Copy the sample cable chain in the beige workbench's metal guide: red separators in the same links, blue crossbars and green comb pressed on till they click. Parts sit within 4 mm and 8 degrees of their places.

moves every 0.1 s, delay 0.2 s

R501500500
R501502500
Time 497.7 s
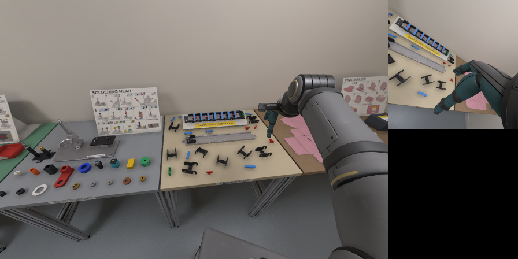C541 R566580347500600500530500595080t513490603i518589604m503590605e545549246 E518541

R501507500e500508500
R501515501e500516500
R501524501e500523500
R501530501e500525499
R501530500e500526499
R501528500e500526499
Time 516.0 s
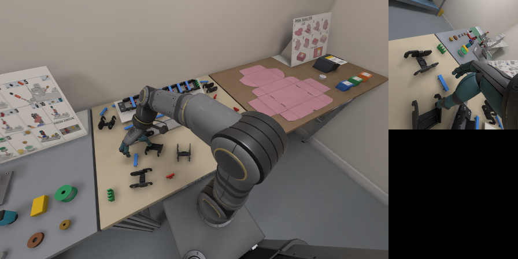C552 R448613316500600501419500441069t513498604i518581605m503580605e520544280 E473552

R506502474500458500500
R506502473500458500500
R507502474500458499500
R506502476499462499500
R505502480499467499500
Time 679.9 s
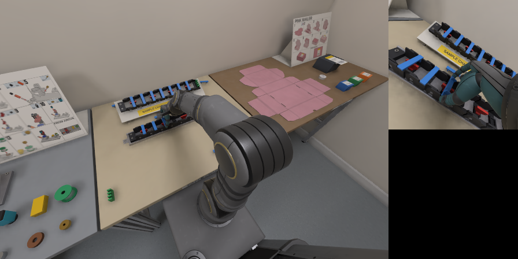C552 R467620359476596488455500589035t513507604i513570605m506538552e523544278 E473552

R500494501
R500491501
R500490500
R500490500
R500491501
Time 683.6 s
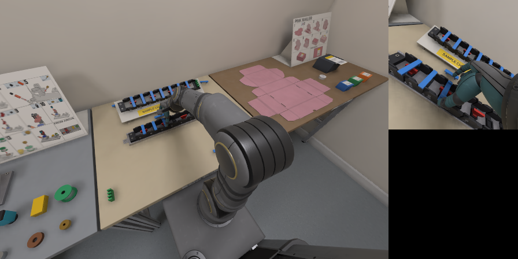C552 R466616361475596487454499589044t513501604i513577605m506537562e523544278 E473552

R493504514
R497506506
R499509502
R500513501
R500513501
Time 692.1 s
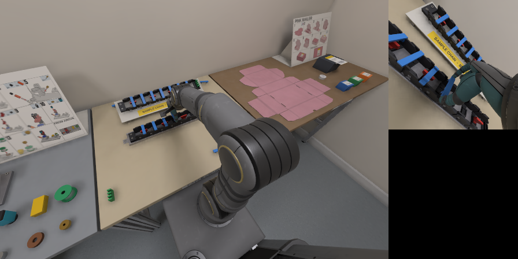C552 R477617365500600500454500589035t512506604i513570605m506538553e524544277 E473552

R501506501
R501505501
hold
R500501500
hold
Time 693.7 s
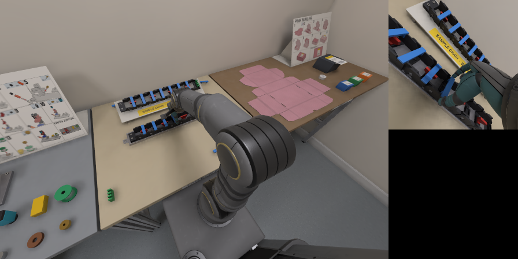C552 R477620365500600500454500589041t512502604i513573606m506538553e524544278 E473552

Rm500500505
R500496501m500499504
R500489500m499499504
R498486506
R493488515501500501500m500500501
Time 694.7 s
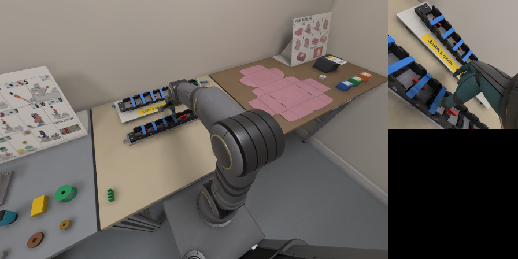C552 R474616372499600502454498589044t512501604i513577606m505537562e522544281 E473552

R500511501
R500513500
R500514500t501501500
R501516500
Rt501502501
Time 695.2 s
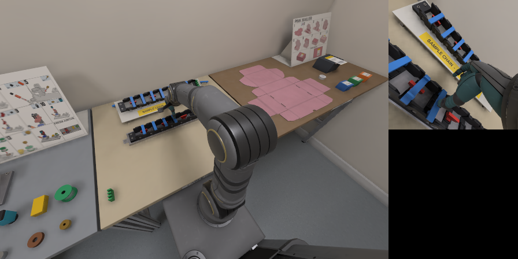C552 R471618374499600503454497589044t512500604i513577606m505537562e519545284 E473552

hold
Rt501503501
Rt502503501
hold
R500511499
R500506499
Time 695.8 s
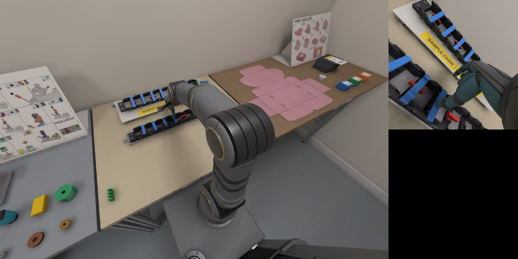C552 R471618374500600501454499589044t512500604i513577606m505537562e518545286 E473552

R500502499
R500499500t502503501
R505495496502497501500t502499501i500503500
R513489490502491501500
R526486479501482501500t501497500i500502500
R537488469500473500500t499498499
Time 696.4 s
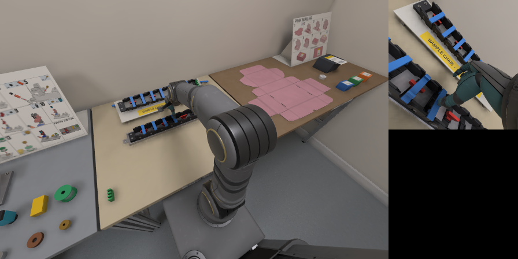C552 R473617373499600502453498588043t513502605i513578606m505537562e520545284 E473552

R547493461499466500500
R553496455499460500500
R557498451499457500500
R558500449499456500500
R559502448499456499500
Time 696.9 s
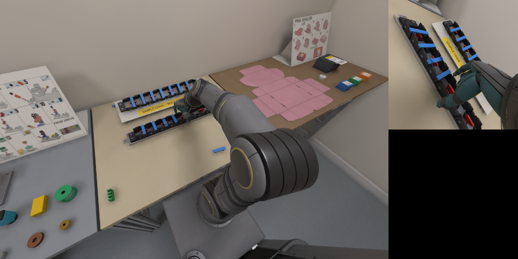C552 R490614360499600502423498564047t513499604i513580605m505537562e529545272 E473552

R560505449499456499500e506502492
R558506451498458498500
R552507456498461498500
R543506463498468498500
R534505471498475499500
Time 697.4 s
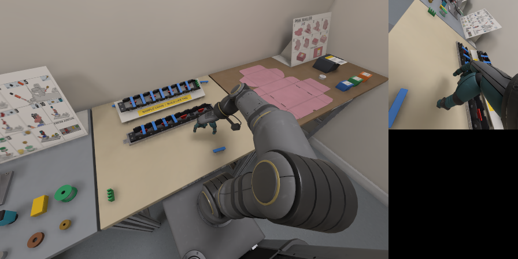C552 R513615338499600502400498504047t513499604i513580605m506537562e534547265 E473552

R523503481498483499500
R513502490
hold
hold
hold
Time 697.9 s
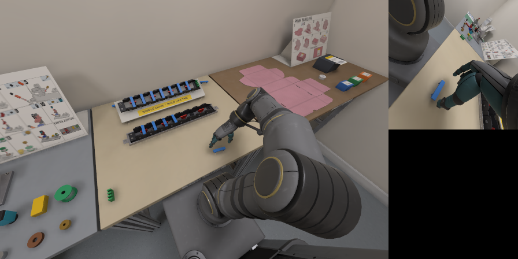C552 R527617326499600501405499469047t513499604i513580605m506537562e535547264 E473552

hold
R500508500500499499500
R500517500
R499522501
R499521501t500503500i500498500
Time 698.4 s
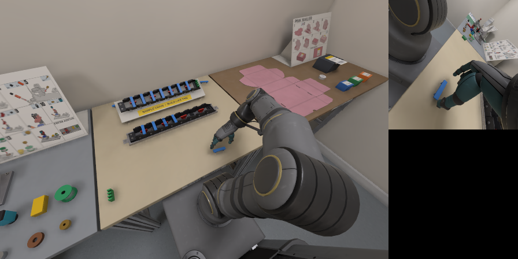C552 R528618325500600500405500468047t513499604i513580605m506537562e534547265 E473552

R500516501t500506500i500496500
R500511500i500496500
R500506500t500505500i500496500
R500503501t500505500i500496500
Ri500496500
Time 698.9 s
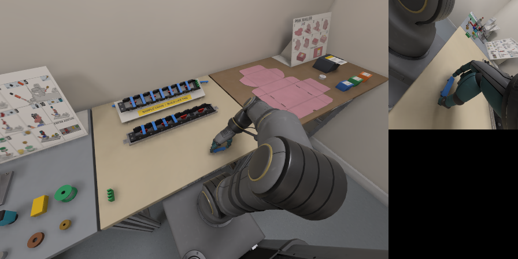C552 R527626325500600500405500468040t513504604i513576606m506537562e533546269 E473552

Rt500504500i500496500
Rt500499500i500499500
Rt500504500i500495500
Rt501508500i501491500m500500497
Rt501511500i501490500
hold
R500499501t500512499i500489499m500500497
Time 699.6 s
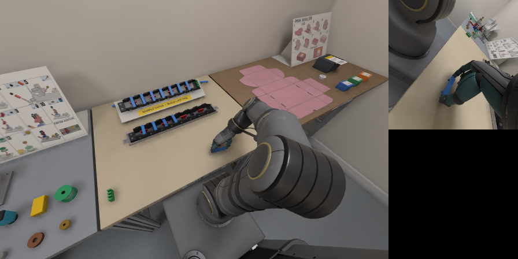C552 R527626326500600500405500468034t513507604i513572605m506537561e533546269 E473552

R500495500
R500490500m500500497
R500488500
R499487502500501500500m500500497
R495485509500506500500
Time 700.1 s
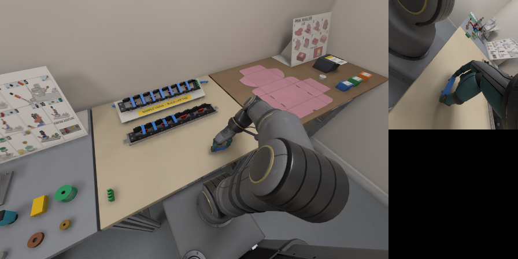C552 R528624325500600500405500468033t513508604i512572605m506537557e533546268 E473552

R490482518500513500500
R483483529499523500500m500501498
R478486539500530500500
R473488547500537501500
R471489552501541501500
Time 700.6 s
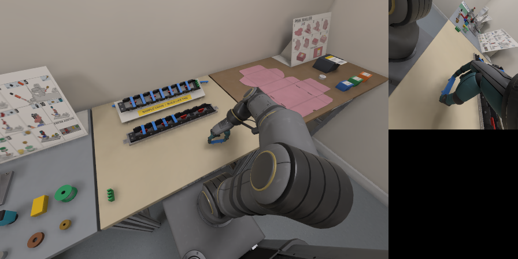C552 R524618332501600500401501485034t513508604i512572605m506537553e534546267 E473552

R469491555501543501500
R469492556501544500500
R468494556501544500500
R469496555501544501500
R471499550502540501500
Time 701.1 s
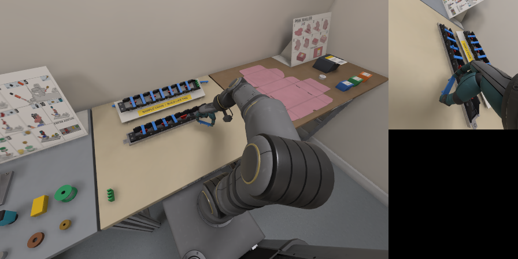C552 R511613354501600499411502545034t513508604i512572605m506538553e530545270 E473552

R475502544502535501500
R480505535502528500500
R485507527501521500500
R490505517501513500500
hold
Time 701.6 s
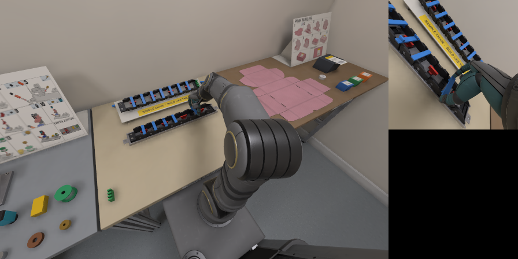C552 R500614373501600499446501584034t513508604i512572605m506538553e525544278 E473552

hold
hold
hold
R501504500
R501508499
R500510500
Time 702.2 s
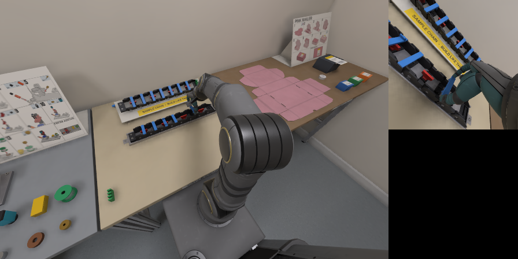C552 R498615376500600500453501588034t513508604i512572605m506538553e523544281 E473552

R500509500
R500507500
R500506500
R500505501
R500504501
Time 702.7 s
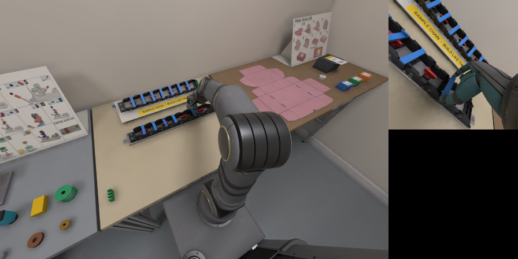C552 R498618376500600500453501588034t513508604i512572605m506538553e523544282 E473552

R500503501
hold
hold
hold
Rt500506500i501494500
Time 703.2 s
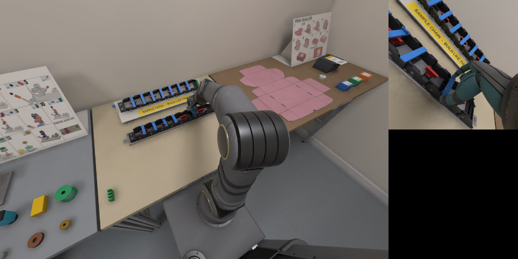C552 R498620376500600500453500588034t513508604i512572605m506538553e522545282 E473552

R500500500t500499500i500499500
Ri500501500
Rt500498500i500502500
Rt500498500i500502500
Rt500497500i500503500
Rt500495500i500504500m500499504
Ri500503500m500500505
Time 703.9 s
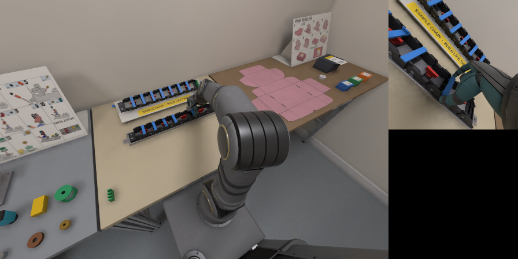C552 R498620376501600500453501588038t513506604i512574605m506538553e523545282 E473552

Rm500500505
Rm500500505
R500496501m500499504
R500489501m500499504
R498486506501500500500
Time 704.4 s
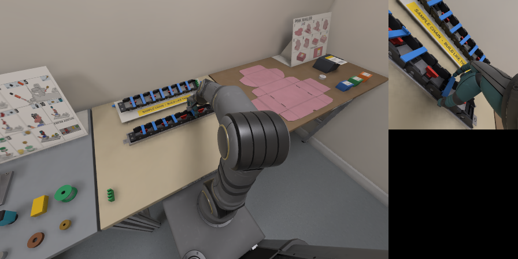C552 R498620376501600500453501588044t513501604i512578605m506537558e523545282 E473552

R493488516502500501500
R489494523502501501500
R488499524502501502500
R491503518
R496505510502500501500
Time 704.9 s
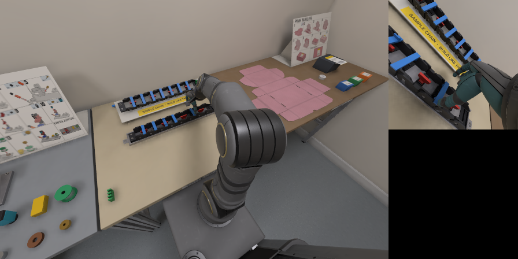C552 R496616380500600501453499588044t513501604i512578605m506536562e521545284 E473552

R499508504
R500511501
R500513500
R500515500
R500516500t500502500
